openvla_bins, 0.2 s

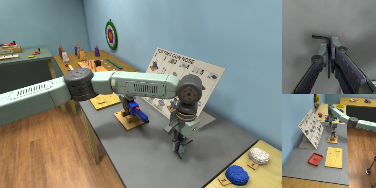R 144 198 575, 0 87 50, -57 -41 71, 5. Base. Camera 476, 0 -87 -49

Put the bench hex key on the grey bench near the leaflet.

128 128 128 128 128 128 42 128 128 128
